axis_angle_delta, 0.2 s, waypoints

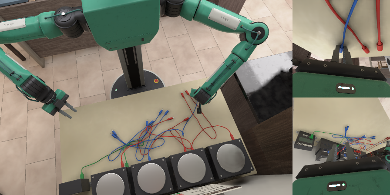R 424 -352 259, 35 36 -87, -72 69 0, 26. L 382 360 16, -43 26 -86, -51 -86 0, 12. Base. Camera 801 -32 1098, -40 5 -91, 23 97 -4

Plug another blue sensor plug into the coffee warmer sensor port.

right position: 0.1 0.0 0.0
left position: 0.9 -0.2 2.4; rotation: -0.04 -0.05 1.00 4.8; gripper: 0.0
